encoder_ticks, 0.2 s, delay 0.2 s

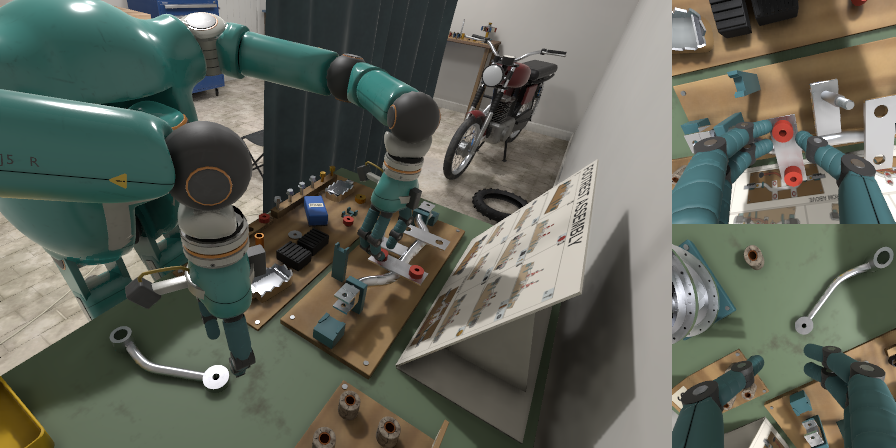R joints 106 57 -91 89 104 -78 -102, 521 -173 968, 0 1 -100, -90 44 1, 43, tips 0 -31 146, 12 29 146, -12 29 147. L joints 88 43 -62 72 84 -95 -58, 569 147 944, -1 -1 -100, 26 97 -2, 24, tips 0 21 146, 12 -21 146, -12 -19 146. Torso joints 469. Base. Camera 747 -351 1346, -40 71 -57, 83 54 9
3255,2694,1010,3061,3235,1158,888,43,0,-31,146,12,29,146,-12,29,147,3052,2533,1344,2864,3006,970,1382,24,0,21,146,12,-21,146,-12,-19,146,469,0,0,2048

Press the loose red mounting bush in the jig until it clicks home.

3254,2694,1010,3061,3235,1158,888,43,0,-31,146,12,29,146,-12,29,147,3057,2534,1341,2874,2998,967,1392,30,0,24,146,12,-23,146,-12,-23,146,469,0,0,2048
